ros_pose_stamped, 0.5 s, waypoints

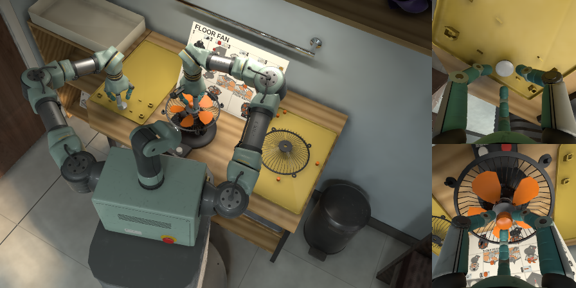R 484 -13 955, 0 0 -100, 91 42 0, 34, tips 0 -25 146, 21 12 147, -22 13 147. L 530 298 829, 0 0 -100, 76 -65 0, 47, tips 0 32 146, 27 -16 146, -27 -16 147. Base. Camera -461 -213 2167, 54 6 -84, 18 -98 5
right_pose: {position: {x: 0.4836, y: -0.0134, z: 0.9551}, orientation: {x: 0.540, y: 0.842, z: -0.001, w: 0.000}}
right_gripper: {position: 0.0339}
right_thumb: {thumb_x: 0.0000, thumb_y: -0.0249, thumb_z: 0.1465}
right_index: {index_x: 0.0210, index_y: 0.0120, index_z: 0.1468}
right_middle: {middle_x: -0.0222, middle_y: 0.0128, middle_z: 0.1465}
left_pose: {position: {x: 0.5305, y: 0.2980, z: 0.8291}, orientation: {x: -0.908, y: -0.420, z: 0.001, w: 0.001}}
left_gripper: {position: 0.0474}
left_thumb: {thumb_x: 0.0000, thumb_y: 0.0319, thumb_z: 0.1463}
left_index: {index_x: 0.0274, index_y: -0.0159, index_z: 0.1464}
left_middle: {middle_x: -0.0273, middle_y: -0.0158, middle_z: 0.1469}
base: {forward: 0.0000, left: 0.0000, turn_left: 0.000}

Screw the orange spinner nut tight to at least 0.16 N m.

right_pose: {position: {x: 0.4840, y: -0.0131, z: 0.9548}, orientation: {x: 0.542, y: 0.840, z: -0.002, w: 0.000}}
right_gripper: {position: 0.0110}
right_thumb: {thumb_x: 0.0000, thumb_y: -0.0106, thumb_z: 0.1416}
right_index: {index_x: 0.0041, index_y: 0.0018, index_z: 0.1390}
right_middle: {middle_x: -0.0062, middle_y: 0.0041, middle_z: 0.1400}
left_pose: {position: {x: 0.5307, y: 0.2980, z: 0.8290}, orientation: {x: -0.907, y: -0.420, z: 0.001, w: 0.002}}
left_gripper: {position: 0.0475}
left_thumb: {thumb_x: 0.0000, thumb_y: 0.0321, thumb_z: 0.1464}
left_index: {index_x: 0.0273, index_y: -0.0154, index_z: 0.1466}
left_middle: {middle_x: -0.0276, middle_y: -0.0161, middle_z: 0.1470}
